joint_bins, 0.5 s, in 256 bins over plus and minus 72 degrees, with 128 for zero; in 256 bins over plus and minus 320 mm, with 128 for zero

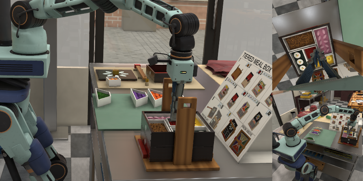R joints 35 70 -35 39 36 81 -57, 507 -480 121, 0 7 -100, 0 100 7, 2. Torso joints 378. Base. Camera 185 -1769 578, 14 95 -28, 99 -14 5

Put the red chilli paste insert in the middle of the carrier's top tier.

128 128 128 128 128 128 128 32 128 128 128 128
